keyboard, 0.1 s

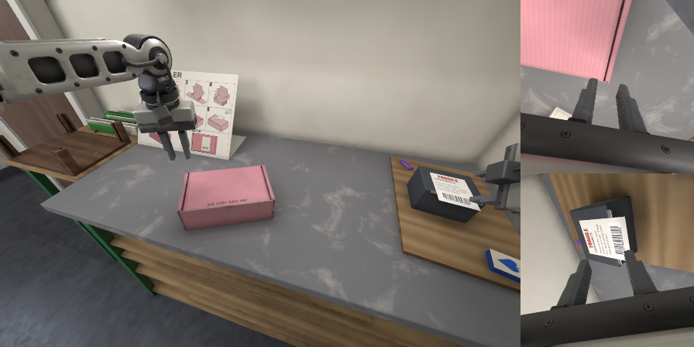R 445 262 281, 29 74 60, -32 67 -67, 44. L -199 259 398, 0 100 3, -99 0 -16, 26. Base. Head -11 39. Camera 1217, 0 63 78, 100 0 0

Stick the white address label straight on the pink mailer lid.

R> f13 w2
